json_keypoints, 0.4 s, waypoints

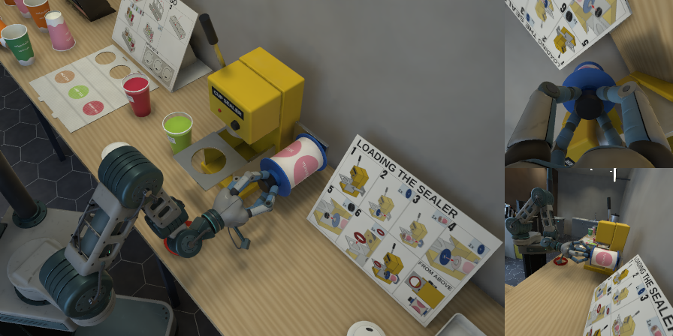R 567 291 170, 66 76 0, -74 64 -19, 43, tips 0 -30 157, 31 0 157, 0 31 157, -31 0 157. Base. Camera 624 -417 1150, -8 61 -79, 99 14 1
{"arm": {"points": [488.8, 200.7, 170.2, 590.6, 271.2, 175.8, 544.3, 311.4, 164.1], "thumb": [0.0, -30.3, 157.0], "index": [30.7, 0.0, 156.9], "middle": [0.0, 31.2, 156.8], "ring": [-31.0, 0.0, 156.9]}, "base": [0.0, 0.0, 0.000]}

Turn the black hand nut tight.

{"arm": {"points": [488.1, 200.4, 169.8, 581.2, 278.2, 153.8, 553.3, 302.8, 185.0], "thumb": [0.0, -15.4, 151.3], "index": [11.7, 0.0, 148.8], "middle": [0.0, 11.3, 148.2], "ring": [-10.4, 0.0, 148.4]}}
